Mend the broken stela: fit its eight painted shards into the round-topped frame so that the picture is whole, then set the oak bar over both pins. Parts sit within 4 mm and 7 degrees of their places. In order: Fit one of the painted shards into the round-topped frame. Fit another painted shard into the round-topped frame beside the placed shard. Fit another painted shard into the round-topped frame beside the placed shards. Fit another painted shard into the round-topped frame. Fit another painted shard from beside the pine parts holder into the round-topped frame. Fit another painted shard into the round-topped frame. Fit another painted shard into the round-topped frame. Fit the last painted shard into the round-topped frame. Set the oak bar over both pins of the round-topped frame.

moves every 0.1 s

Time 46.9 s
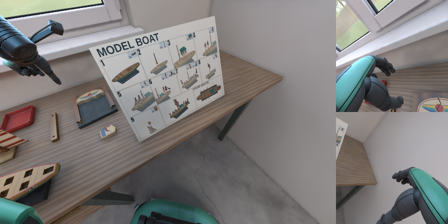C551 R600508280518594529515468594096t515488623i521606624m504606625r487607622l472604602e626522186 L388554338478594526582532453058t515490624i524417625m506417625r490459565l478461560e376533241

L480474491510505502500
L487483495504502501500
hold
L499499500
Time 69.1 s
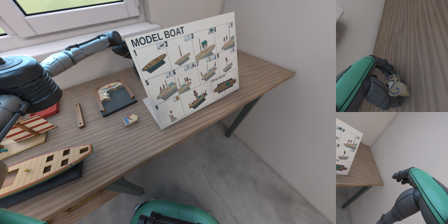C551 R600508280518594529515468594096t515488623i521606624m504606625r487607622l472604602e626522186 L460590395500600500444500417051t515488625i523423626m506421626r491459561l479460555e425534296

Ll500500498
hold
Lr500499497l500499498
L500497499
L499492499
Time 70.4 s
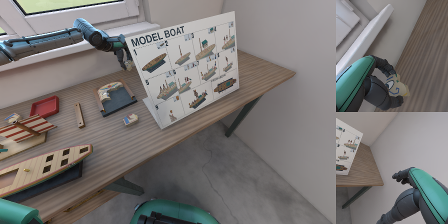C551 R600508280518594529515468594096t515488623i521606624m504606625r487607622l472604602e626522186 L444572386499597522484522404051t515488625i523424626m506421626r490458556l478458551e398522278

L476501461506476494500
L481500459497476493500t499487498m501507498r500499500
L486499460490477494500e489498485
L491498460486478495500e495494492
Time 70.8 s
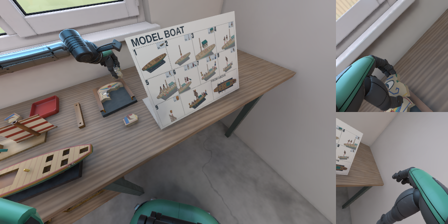C551 R600508280518594529515468594096t515488623i521606624m504606625r487607622l472604602e626522186 L435572369500597522520522404051t515488624i523424626m506420625r490457556l478458551e387525267

L495501460484480495500e498495496
L497507460483482496500e499498498
L499512468487488498500e499499499
L500518480492495500500
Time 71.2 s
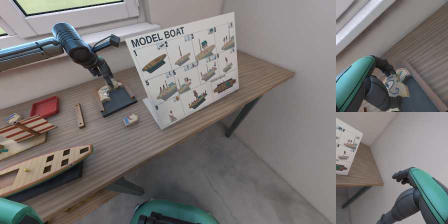C551 R600508280518594529515468594096t515488623i521606624m504606625r487607622l472604602e626522186 L434574354502600504543503410051t514488624i524424626m507420625r490457556l478458551e386524265

L500517491
L500508497498500500500
Lt501488499
hold
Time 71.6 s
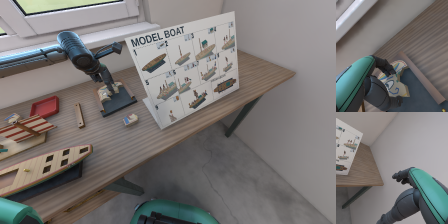C551 R600508280518594529515468594096t515488623i521606624m504606625r487607622l472604602e626522186 L434579350502600500545499411051t514488624i524424626m507420625r490457556l478458551e386525264

hold
L501501500
L501502500500499500500
L501503501501498501500
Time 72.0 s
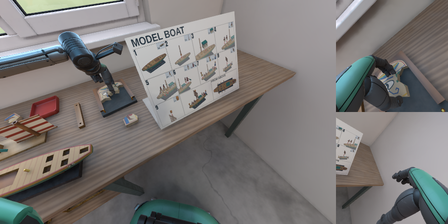C551 R600508280518594529515468594096t515488623i521606624m504606625r487607622l472604602e626522186 L434580350502600499545498411051t514488624i524424626m507420625r490457556l478458551e386525265

L502503501501498501500
L502504500
L501504500
L500504500t502487499
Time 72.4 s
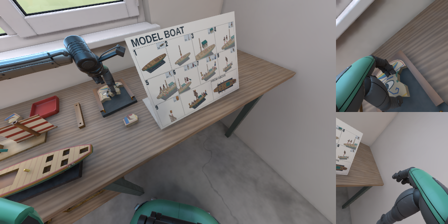C551 R600508280518594529515468594096t515488623i521606624m504606625r487607622l472604602e626522186 L435582350501600500547500412051t514488624i524424626m507420625r490457556l478458551e387525266

L500504499
L498503499
L496501500
L495499501
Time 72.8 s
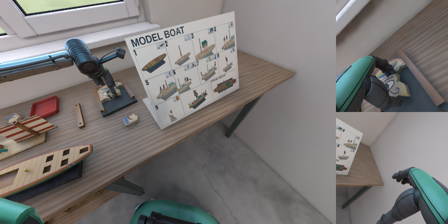C551 R600508280518594529515468594096t515488623i521606624m504606625r487607622l472604602e626522186 L434583350501600500547499412051t516488624i524423626m507420625r490457556l478458551e386525265

L495499501
L495499501
L495499501
L496499500503499501500
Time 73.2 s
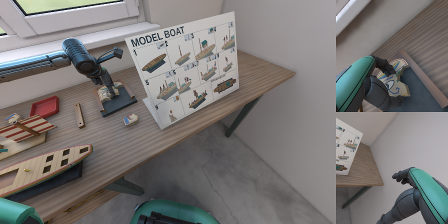C551 R600508280518594529515468594096t515488623i521606624m504606625r487607622l472604602e626522186 L432583350501600500547499412051t516488624i524423626m507420625r490457556l478458551e386526264

L499500498507500503500
L502501496509500505500
L503501496510500505500
L502501497508500504500t499488499
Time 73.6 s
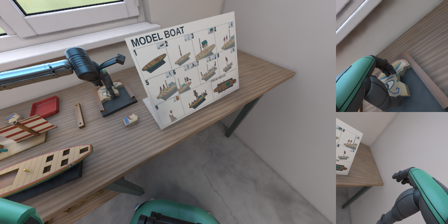C551 R600508280518594529515468594096t515488623i521606624m504606625r487607622l472604602e626522186 L432583350495599512547513413051t516488624i524423626m507420625r490457556l478458551e384527263

L501502499
L500503500
L500503500
L500502500
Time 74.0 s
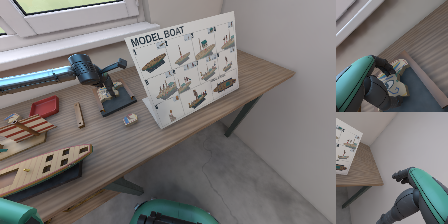C551 R600508280518594529515468594096t515488623i521606624m504606625r487607622l472604602e626522186 L432585350494599515547517413051t515488624i524423626m507420625r490457556l478458551e384528262

L500502500
hold
L500499500
hold
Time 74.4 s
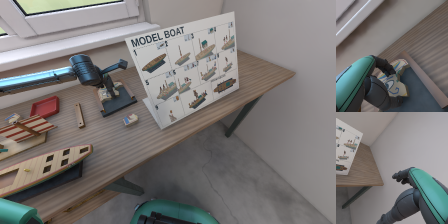C551 R600508280518594529515468594096t515488623i521606624m504606625r487607622l472604602e626522186 L432585350494599515547516413051t515488624i524423626m507420625r490457556l478458551e384528263

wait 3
Lt501487499m500508498
Lt501488499
Lt501494500i500502500m500504500
L499499499t499500500i500499500m500499500
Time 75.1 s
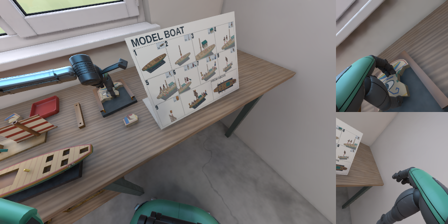C551 R600508280518594529515468594096t515488623i521606624m504606625r487607622l472604602e626522186 L432585350494599515547516413051t515488624i524423626m507420625r490457556l478458551e384528263

Lt500501500
L500498500t500502500i500498500m500498500
L500497500t500502500i500498500m500498500
L500498500t500503500i500497500m500497500
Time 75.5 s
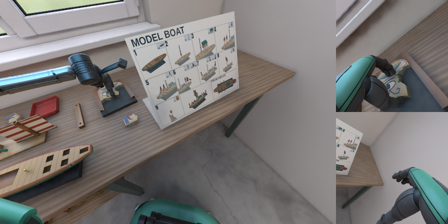C551 R600508280518594529515468594096t515488623i521606624m504606625r487607622l472604602e626522186 L432584350494599515547516413056t515490624i524421626m507418626r490457556l478458551e384528262

Li500493500m500496500r500501502l500502504
Lt500501500r500502506l500501503
Lr500501504l501502506
Lr500501503l501500503
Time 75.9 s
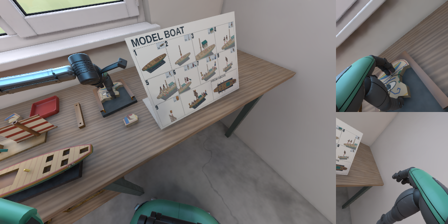C551 R600508280518594529515468594096t515488623i521606624m504606625r487607622l472604602e626522186 L432584350494599515547516413063t515492624i524415626m507415625r490459561l478460555e384528262

Ri501500500r500489501l500498501 Lr500500502l500500503
Ri502500500m501500500r500458494l502476507 Ll500500502
Rm502500500r502436467l506446496 Lr500500502
Ri502500500m502500500r503447447l507438468 Lr500500502
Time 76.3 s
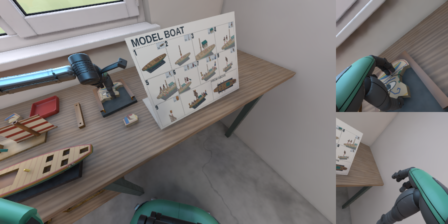C551 R600508280518594529515468594096t515488623i522605624m504606625r487580621l473591608e626522186 L432584350494599515547516413063t515492624i524415626m507414625r490459562l478460558e384528262

Rr502475452l504460454 Ll500500501
Rl502487464 Lr500500502
hold
Rr500500498
